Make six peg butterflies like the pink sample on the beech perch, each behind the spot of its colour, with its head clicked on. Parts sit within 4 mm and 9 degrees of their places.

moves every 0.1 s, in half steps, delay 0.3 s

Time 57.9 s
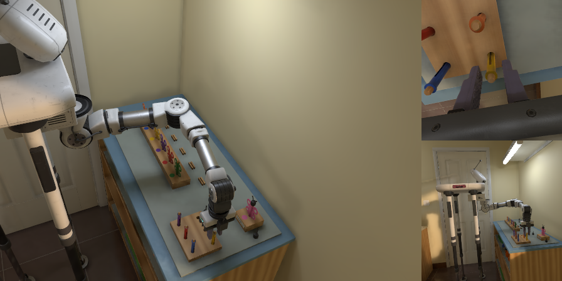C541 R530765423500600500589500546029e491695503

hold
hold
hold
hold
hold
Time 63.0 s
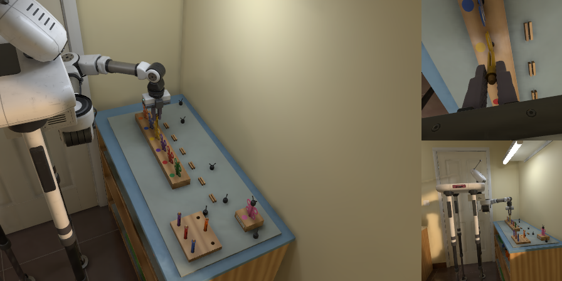C541 R464746554501600500589499545014e375695569

R500546500
R500538500
R500534500
R500528500
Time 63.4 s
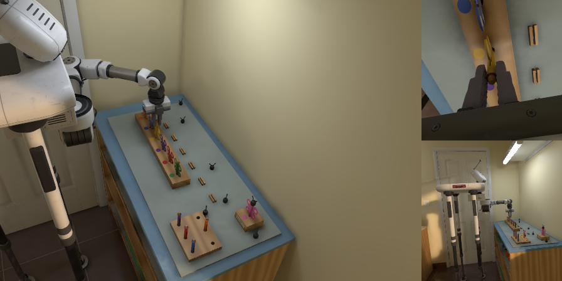C541 R464755554501600500589499545014e375700569

hold
hold
R500504502500500500515
hold
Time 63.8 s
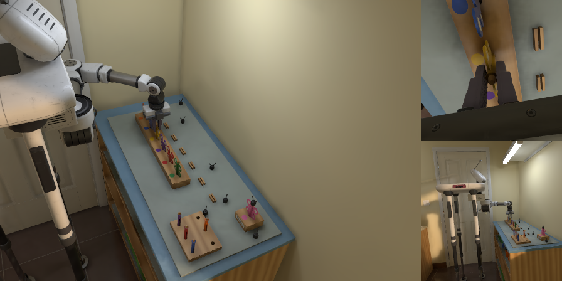C541 R464760554502600500590498545014e375702569

hold
hold
hold
R500498500
R500496500
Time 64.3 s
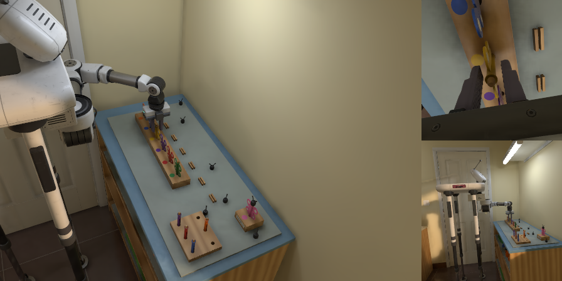C541 R464761554502600500590499545029e375702569

R500482500
R500464498
R505446485
R511440465
